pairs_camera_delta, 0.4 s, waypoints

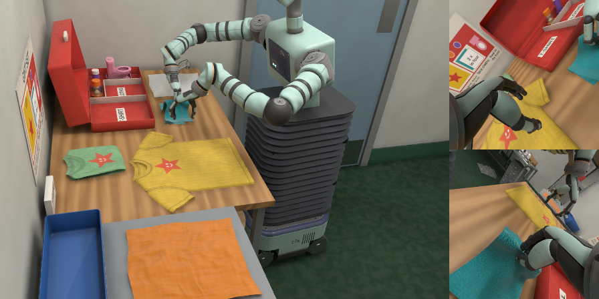R -202 -200 1806, -7 84 54, 24 54 -80, 1, tips 13 35 102, 17 48 104, 3 48 104. L -152 -126 1601, -8 84 54, 99 1 13, 54, tips 12 -6 104, 18 -73 106, 3 -73 105. Base. Camera 1671, 7 -84 -55

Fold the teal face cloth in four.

R: position x=+0 y=-3 z=-2 rotation rx=+0.0 ry=+0.0 rz=-0.1 grip=-1 thumb thumb_x=+1 thumb_y=+6 thumb_z=-2 index index_x=+0 index_y=-6 index_z=-2 middle middle_x=+0 middle_y=-2 middle_z=-1 | L: position x=+0 y=+0 z=+0 grip=+1 thumb thumb_x=+0 thumb_y=+0 thumb_z=+0 index index_x=+0 index_y=+0 index_z=+0 middle middle_x=+0 middle_y=+0 middle_z=+0 | base forward=+0 left=+0 turn_left=+0.0
